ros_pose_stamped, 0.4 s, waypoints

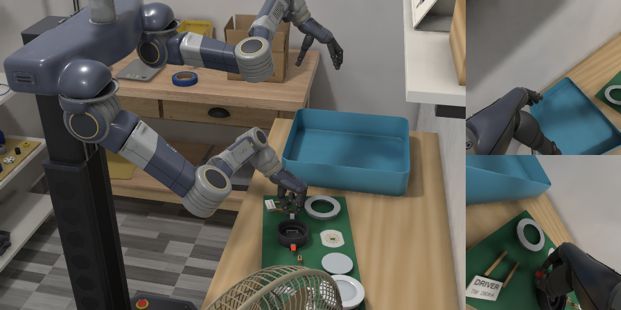R 495 66 869, 5 -25 -97, 98 18 0, 2, tips 15 34 124, 16 57 125, 6 45 64, -10 42 57, -22 41 52. L 513 400 1181, 0 0 -100, -100 0 0, 96, tips 15 12 123, 21 -106 124, 4 -106 125, -13 -107 122, -28 -104 102. Base. Camera 650 -1193 1839, -21 82 -52, 97 23 -2
right_pose: {position: {x: 0.4947, y: 0.0658, z: 0.8692}, orientation: {x: 0.633, y: 0.763, z: -0.080, w: 0.100}}
right_gripper: {position: 0.0022}
right_thumb: {thumb_x: 0.0149, thumb_y: 0.0338, thumb_z: 0.1244}
right_index: {index_x: 0.0159, index_y: 0.0570, index_z: 0.1255}
right_middle: {middle_x: 0.0064, middle_y: 0.0450, middle_z: 0.0639}
right_ring: {ring_x: -0.0103, ring_y: 0.0420, ring_z: 0.0570}
right_little: {little_x: -0.0217, little_y: 0.0414, little_z: 0.0515}
left_pose: {position: {x: 0.5126, y: 0.4002, z: 1.1809}, orientation: {x: 0.707, y: -0.707, z: -0.001, w: 0.001}}
left_gripper: {position: 0.0960}
left_thumb: {thumb_x: 0.0151, thumb_y: 0.0120, thumb_z: 0.1231}
left_index: {index_x: 0.0211, index_y: -0.1057, index_z: 0.1242}
left_middle: {middle_x: 0.0040, middle_y: -0.1062, middle_z: 0.1253}
left_ring: {ring_x: -0.0125, ring_y: -0.1069, ring_z: 0.1215}
left_little: {little_x: -0.0281, little_y: -0.1044, little_z: 0.1022}
base: {forward: 0.0000, left: 0.0000, turn_left: 0.000}

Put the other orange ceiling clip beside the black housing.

right_pose: {position: {x: 0.4955, y: 0.0583, z: 0.8745}, orientation: {x: 0.640, y: 0.765, z: 0.046, w: -0.055}}
right_gripper: {position: 0.0000}
right_thumb: {thumb_x: 0.0159, thumb_y: 0.0416, thumb_z: 0.1221}
right_index: {index_x: 0.0169, index_y: 0.0490, index_z: 0.1228}
right_middle: {middle_x: 0.0063, middle_y: 0.0443, middle_z: 0.0643}
right_ring: {ring_x: -0.0105, ring_y: 0.0422, ring_z: 0.0568}
right_little: {little_x: -0.0210, little_y: 0.0406, little_z: 0.0522}
left_pose: {position: {x: 0.5125, y: 0.4000, z: 1.1809}, orientation: {x: 0.707, y: -0.707, z: -0.001, w: 0.001}}
base: {forward: 0.0001, left: 0.0000, turn_left: 0.000}
